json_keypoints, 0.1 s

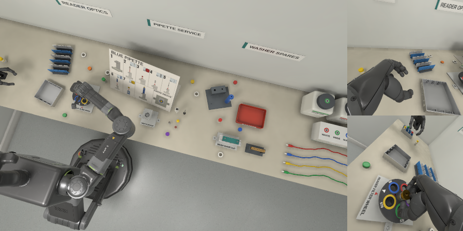R 488 52 69, 0 -1 -100, 22 98 -1, 20, tips 17 23 107, 17 71 108, 6 43 74, -10 41 65, -21 39 59. L 458 441 142, 14 -66 -74, -98 -20 0, 46, tips 15 -16 124, 23 -77 125, 6 -77 125, -10 -40 66, -21 -39 59. Base. Camera 274 -586 1357, 18 4 -98, 26 -97 0
{"right": {"points": [487.6, 52.9, 189.5, 483.5, 32.8, 69.6, 492.3, 71.4, 69.4], "thumb": [17.1, 22.5, 106.6], "index": [16.8, 70.8, 107.5], "middle": [6.5, 43.3, 73.8], "ring": [-9.8, 40.9, 65.2], "little": [-21.4, 38.8, 59.3]}, "left": {"points": [442.0, 520.1, 231.2, 426.1, 434.8, 142.1, 490.5, 447.9, 142.3], "thumb": [15.0, -16.3, 124.1], "index": [23.5, -76.8, 124.9], "middle": [6.1, -77.3, 125.4], "ring": [-10.0, -40.3, 65.6], "little": [-21.3, -38.7, 59.5]}, "base": [0.0, 0.0, 0.000]}

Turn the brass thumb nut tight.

{"right": {"points": [487.2, 54.5, 188.6, 491.1, 34.3, 68.8, 484.4, 73.2, 68.5], "thumb": [17.1, 22.7, 106.9], "index": [16.7, 70.7, 107.5], "middle": [6.5, 43.3, 73.9], "ring": [-9.8, 40.1, 65.9], "little": [-21.2, 38.9, 59.5]}, "left": {"points": [441.8, 520.0, 231.4, 425.9, 434.7, 142.3, 490.2, 447.7, 142.5], "thumb": [15.0, -15.8, 124.1], "index": [23.4, -76.7, 124.9], "middle": [6.0, -77.8, 124.9], "ring": [-10.2, -40.5, 64.8], "little": [-21.0, -38.8, 59.5]}}
